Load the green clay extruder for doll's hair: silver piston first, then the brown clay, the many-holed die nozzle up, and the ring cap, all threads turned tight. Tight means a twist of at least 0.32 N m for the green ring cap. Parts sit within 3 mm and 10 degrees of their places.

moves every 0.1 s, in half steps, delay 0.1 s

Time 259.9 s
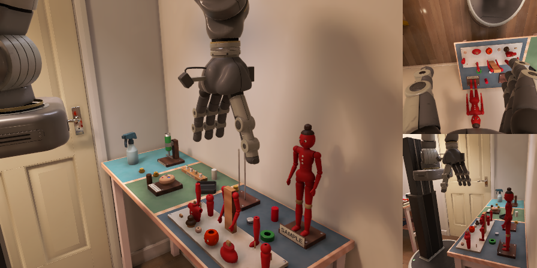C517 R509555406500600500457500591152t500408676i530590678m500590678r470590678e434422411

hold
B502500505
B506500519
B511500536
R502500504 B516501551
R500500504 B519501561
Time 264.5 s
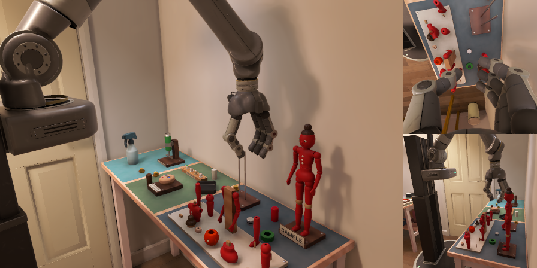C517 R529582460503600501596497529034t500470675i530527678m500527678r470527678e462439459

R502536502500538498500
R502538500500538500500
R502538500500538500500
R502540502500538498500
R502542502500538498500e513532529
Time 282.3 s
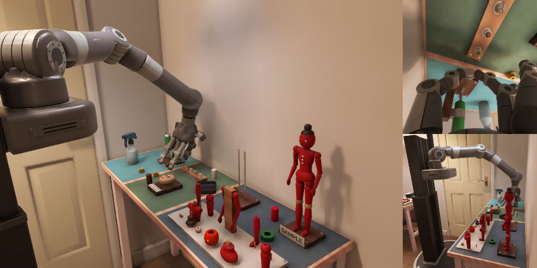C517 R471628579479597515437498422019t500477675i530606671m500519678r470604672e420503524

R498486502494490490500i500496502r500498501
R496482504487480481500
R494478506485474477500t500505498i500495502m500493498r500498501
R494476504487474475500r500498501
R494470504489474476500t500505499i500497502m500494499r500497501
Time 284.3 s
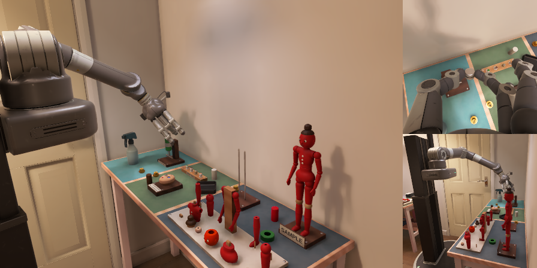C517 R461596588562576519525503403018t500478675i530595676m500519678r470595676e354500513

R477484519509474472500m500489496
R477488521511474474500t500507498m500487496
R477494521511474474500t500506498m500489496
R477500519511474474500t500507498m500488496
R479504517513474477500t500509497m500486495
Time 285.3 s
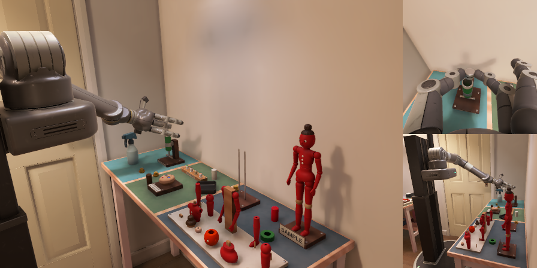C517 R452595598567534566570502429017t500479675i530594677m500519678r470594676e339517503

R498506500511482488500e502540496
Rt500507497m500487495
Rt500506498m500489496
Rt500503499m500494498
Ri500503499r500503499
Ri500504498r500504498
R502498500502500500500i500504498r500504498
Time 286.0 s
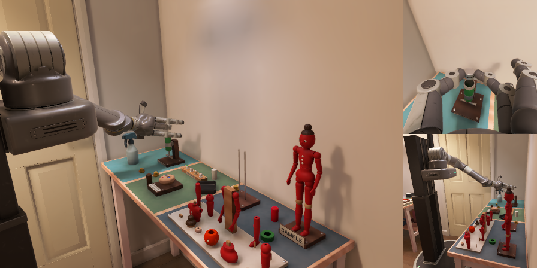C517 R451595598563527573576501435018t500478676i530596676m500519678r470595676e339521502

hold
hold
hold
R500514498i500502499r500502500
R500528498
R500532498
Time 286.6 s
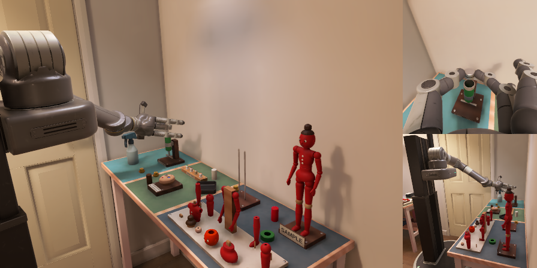C517 R451597598563527573576502434018t500478676i530599674m500519678r470600674e340524502

R498524500
R500516498
R500508500
R500508500
R500506500
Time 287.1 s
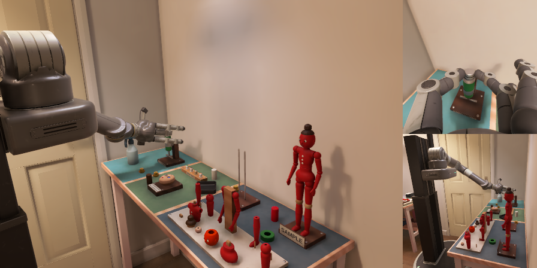C517 R451602598563526573576502435018t500478676i530600674m500519678r470600674e340528502

R500504500t500505498m500493497r500500499
Rt500506498i500498501m500491497r500499500
Rt500507498i500497501m500489496r500498501
Ri500496502m500487495r500496502
Rt500509497m500485494
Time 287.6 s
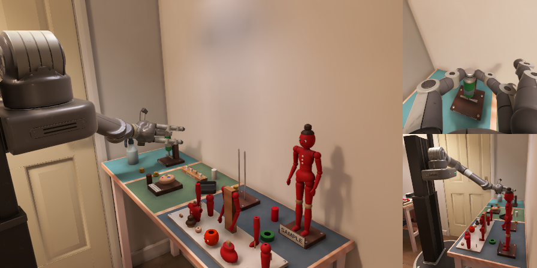C517 R451603598563526573576502435018t500478675i530597675m500519678r470598675e340529502

R500500498i500498501m500484494r500497501
R500496498t500510496i500498501r500498501
hold
Rt500507498m500489497
Rm500488496r500499500
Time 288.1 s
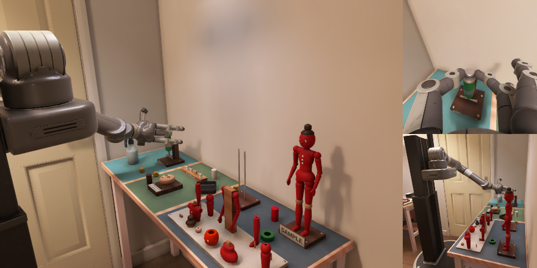C517 R451603598563527573576502435017t500479675i530595676m500519678r470595676e340528502

Rt500509497m500486495
Rt500504498i500498500m500493497r500498500
R500496500t500504499i500501499r500502499
Ri500503498r500504498
R500496500i500505498r500505498
hold
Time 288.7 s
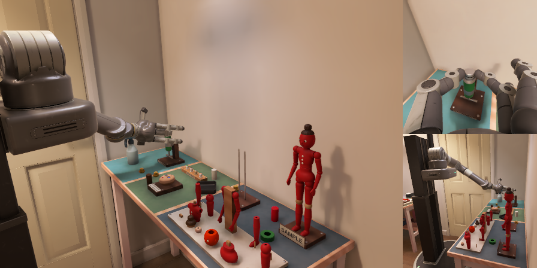C517 R451602598563526573576502435018t500478676i530596675m500519678r470596675e340528502

hold
Ri500502499m500493498r500502499
R500498500
R500486498
R500470498
R500452500e492460502
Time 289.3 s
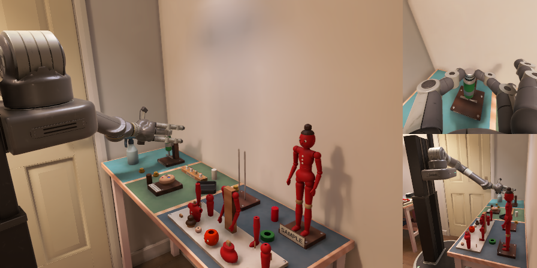C517 R451600598563527573576502435018t500478676i530600674m500519678r470599674e340524502

R502442500
R500448500
R500466498
R500498498
R500528500
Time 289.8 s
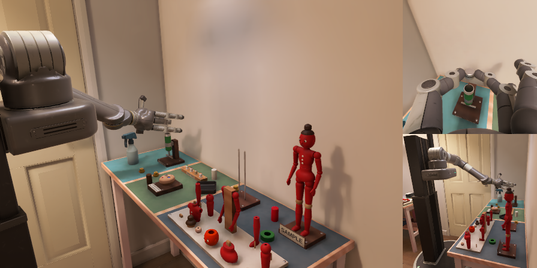C517 R451588598563527573576502435018t500478676i530600674m500519678r470599674e339515503

R500550502
R502558500e502562492
R500548498
R500530498
R500516500
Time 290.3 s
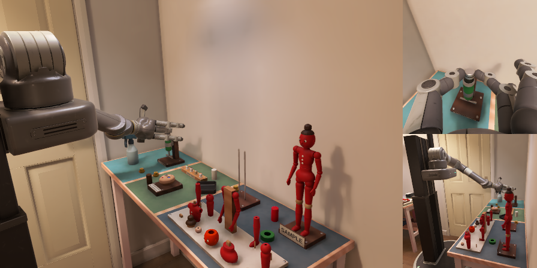C517 R451601598563526573576502435018t500478676i530600674m500519678r470599674e340528502

R500510500
R500506500
R500506500
Rt500505498
Rt500506498i500498501m500491497r500498501
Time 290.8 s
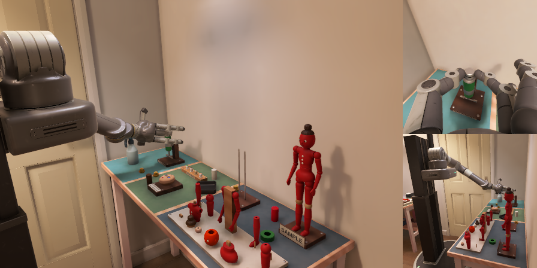C517 R451603598563526573576502435018t500478676i530600674m500519678r470599674e340529501

Rt500507497i500497502m500489496r500497502
Rt500508497i500496502m500487495r500496502
Rt500510496m500485494
R500500498i500497501m500484494
R500496498
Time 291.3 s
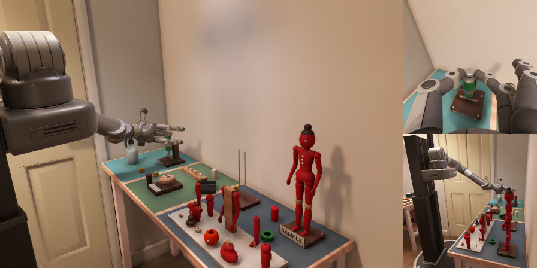C517 R451603598563526573576502435017t500478675i530596676m500519678r470596676e340529502

Rr500499500
Rt500507498m500490497r500499501
Rt500508497m500488496
Rt500509497m500486495
Rt500510496m500484494
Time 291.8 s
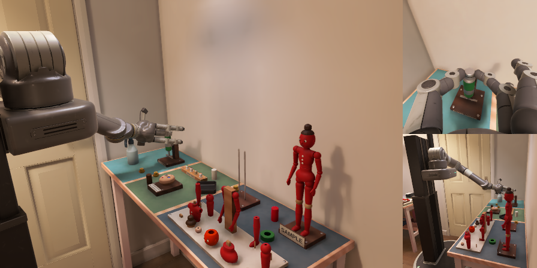C517 R451603598563527573576502435017t500478675i530595676m500519678r470595676e340529502

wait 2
Rm500485494
Rt500508497m500487495
Rt500505498i500499500m500492497r500499500
R500502500t500504499i500501500m500494498r500501499
R500504500i500503499r500503498
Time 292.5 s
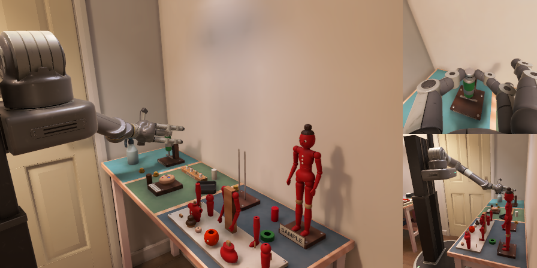C517 R451603598563526573576502435018t500478675i530594676m500519678r470594677e340529502

Ri500505498r500505498
Rm500492498r500504498
Rt500506498i500501500m500491497r500501500
Rt500507497i500498501m500489496r500498501
Rt500506498i500498501m500491497
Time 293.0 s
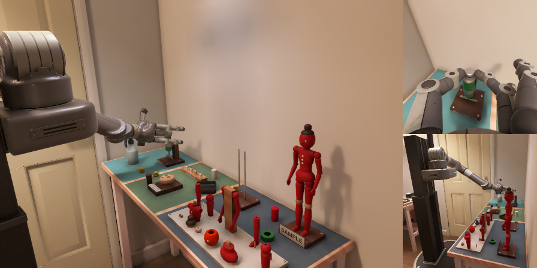C517 R451603598563526573576502435018t500478675i530598675m500519678r470598675e340529502

Rt500502499i500499500m500497499r500499500
Rt500499500i500501499m500501500r500501499
Rt500498500i500502499m500502500r500502499
Rt500496500m500503500
Rt500495500m500504500
Rt500492500i500512493m500508500r500512493
Rt500495500i500518489m500506500r500518489
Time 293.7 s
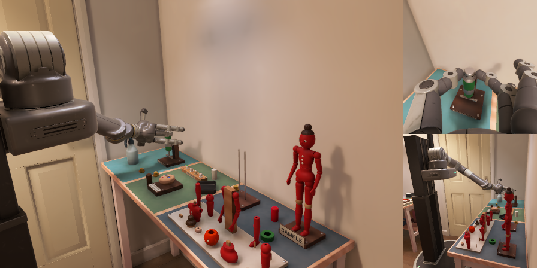C517 R451603598563527573576502435029t500473675i530601673m500524678r470601673e340529502

Ri500519488r500519488
Ri500515489r500514490
Ri500509493r500509493
R500498500i500506495r500506495
R500494500
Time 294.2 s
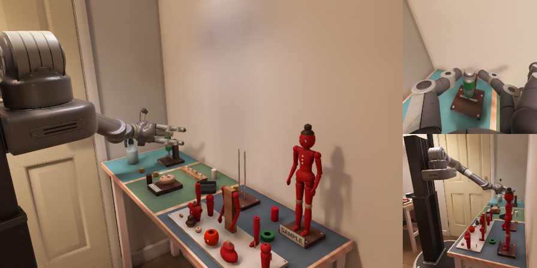C517 R451603598563527573576502435035t500470675i530623658m500528678r470623659e340529502

hold
R500494498498500500500
R502492500490500508500e505456514
R502490500481498517500
R504488500477496521500
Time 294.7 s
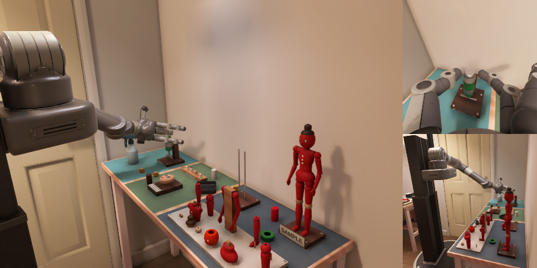C517 R451601598561535571576502435035t500470675i530624657m500528678r470624657e343518506

R502486502475496521500
R502482502475496521500
R500480502473496523500
R502480502471496523500
R502478504471494523500
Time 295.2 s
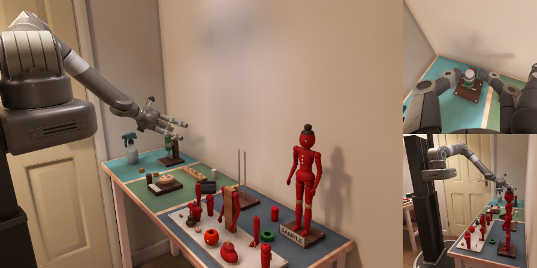C517 R452598598549562561578501437035t500470675i530624657m500528678r470624657e365482514

R498478508471494523500
R495478512471494523500
R491484514469494521500
R489490516469494521500
R489494516469494519500
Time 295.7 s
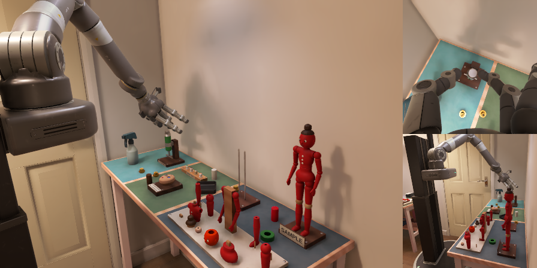C517 R449594600533584543581499441035t500470675i530624657m500528678r470624657e396461513

R493498516469494519500e612498497
R493504514469494521500
R497506512471494519500
R496508508469494519500
R496506508469494519500
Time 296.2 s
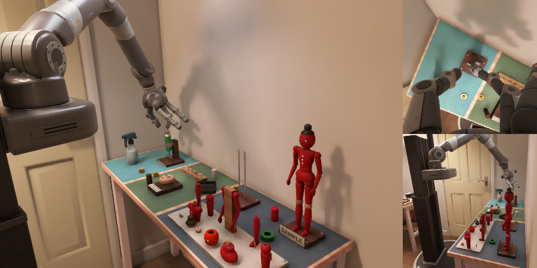C517 R448594603517597519584496446035t500470675i530624657m500528678r470624657e418467514

R500506506469494517500
R502508504469494517500
R500510504477496513500
R500516500490498506500
R498520498
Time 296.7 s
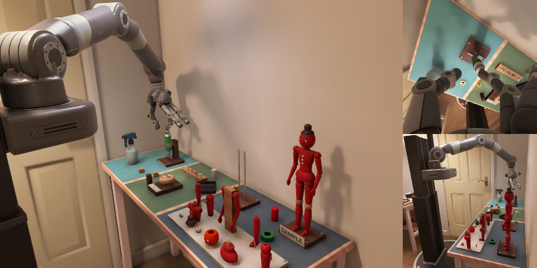C517 R448597604505600498587495450035t500470675i530624657m500528678r470624657e424484519

R498520498
R498528498
R498536498
R498532498m500502501
hold
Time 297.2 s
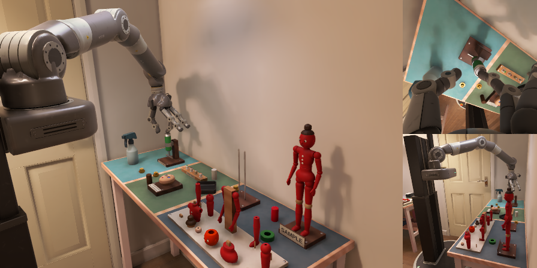C517 R448602604505600497587494451034t500470675i530624657m500527677r470624657e424488520

Rm500502502
hold
Rm500502502
R498496498m500503502
R498476498
R497452484500496502500m500501500
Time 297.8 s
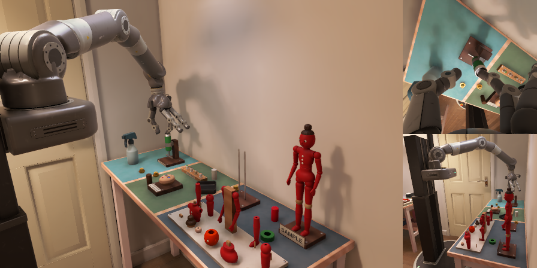C517 R447600604505600497587494451037t500470675i530624657m500530679r470624657e424486520

R494436458500488502500m500499499
R491452432500478500500
R488486411500470500500
R486512401498466500500e516424455
R486522397498464500500
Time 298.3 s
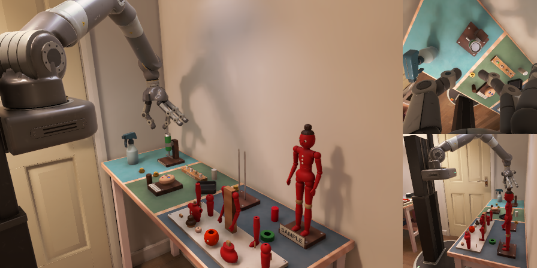C517 R445592585505600499596495471036t500470675i530624657m500529678r470624657e426462510

R485530395498464500500
R485538395498464500500
R486544397498462502500
R486548401498462502500
R488556405500462500500
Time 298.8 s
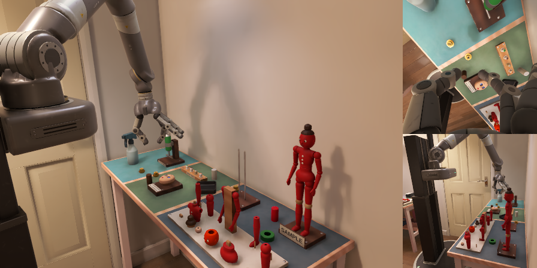C517 R441603557505600501600495507036t500470675i530624657m500529678r470624657e429452502

R486562413500464500500
R489560429498468500500
R496552456498474500500
R497536478500484500500
R498516492500494500500
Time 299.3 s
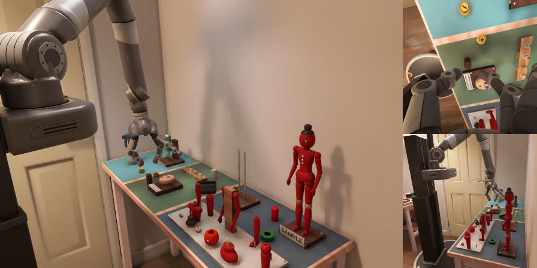C517 R438617541505600502594495534036t500470675i530624657m500529678r470624657e430456504

R500504498500498500500
hold
hold
R500510500
R498524500
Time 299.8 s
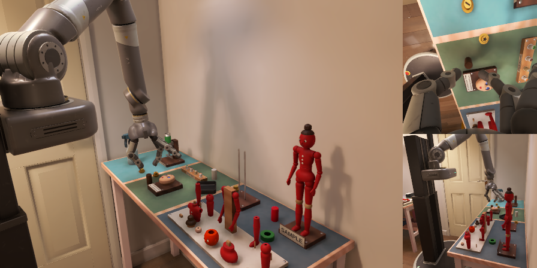C517 R438619541505600502594495535036t500470675i530624657m500529678r470624657e430457505

R498540500
R500548500
R500542500
R500530500
R500514500
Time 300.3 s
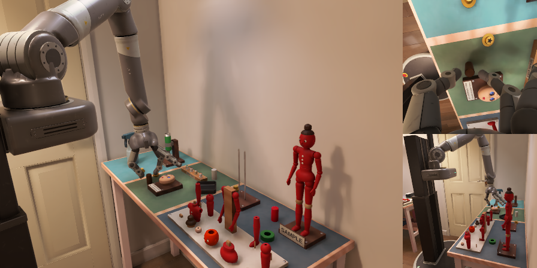C517 R438630541505600502594495535036t500470675i530624657m500529678r470624657e430466511

hold
R500500500
hold
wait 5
Rt500507501m500491500
Rt500511501m500488500
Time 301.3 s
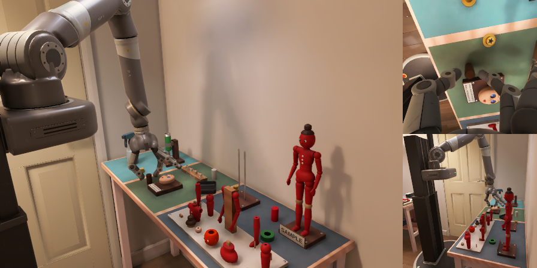C517 R438630541505600502594495535034t500470676i530624657m500527678r470624657e430466511

Rt500511500m500487500
Rt500506499m500498499
Ri500499501m500494497r500499501
R498500500t500506497i500495504m500488495r500496504
Rt500508497i500493506m500483494r500491507
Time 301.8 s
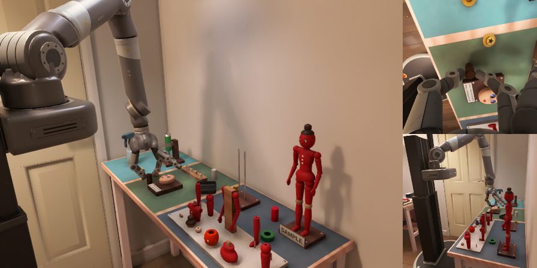C517 R438630541505600502594495535019t500478676i530623658m500520678r470623658e429466511

Ri500493506m500485495r500491507
R502490500t500509497i500492506m500485495r500492506
R502474502i500492506r500492506
R502448506500504500500i500492506r500492505
R503424514500512500500i500492505r500492505e510444462
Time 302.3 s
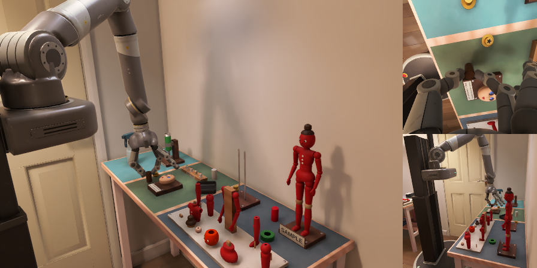C517 R438624542505600502594494534017t500478676i530612668m500519678r470610668e429462508

R507412526500520500500r500492505
R510410538498530500500i500497502r500492505
R512414551498534502500i500495502r500493504
R515422561500536502500
R519430571500536500500
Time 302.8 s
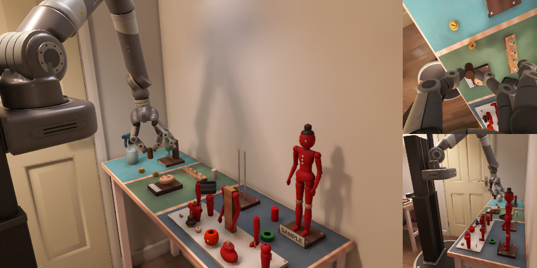C517 R441601553505600501600495507017t500478676i530602673m500519678r470599675e430449499

R519438579500534500500i500495502r500498500
R518448585500534500500i500494503
R522458587500536500500i500494503r500498501
R524466591500536500500r500497501
R524476595500534500500
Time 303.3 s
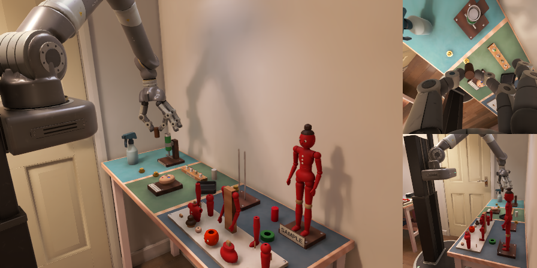C517 R447587576505600499596495473017t500478676i530595676m500519678r470597676e427454504

R524488595500534500500
R526498593500536498500e502580546
R522504581502532498500
R515506561502524500500
R509504534502514500500
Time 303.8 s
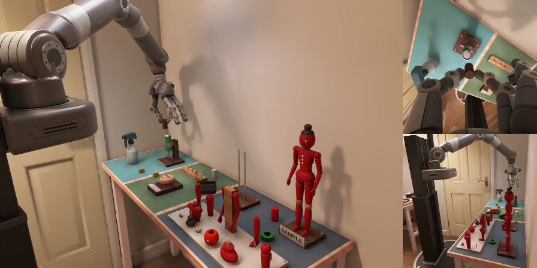C517 R452586599504600496583494445017t500478676i530595676m500518678r470594676e427474515

R505502514
R502500502
hold
R500498500502500498500
hold
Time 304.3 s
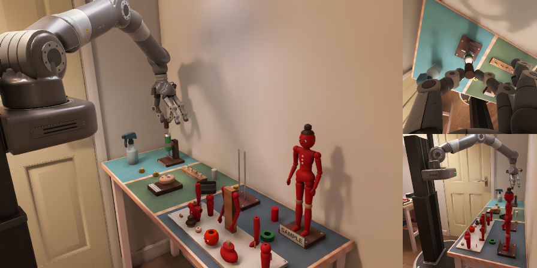C517 R453586601505600497582495443017t500478676i530595676m500518678r470594676e426476516

hold
R502514500
R502530500
R500534500
R500528500
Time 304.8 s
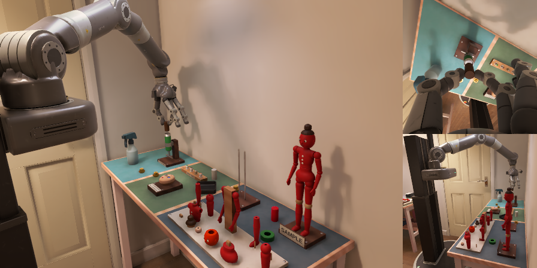C517 R453591601505600497582494443017t500478676i530595676m500518678r470594676e427479517

R500528498
R500530500
R500532500
R498534498
R500528500
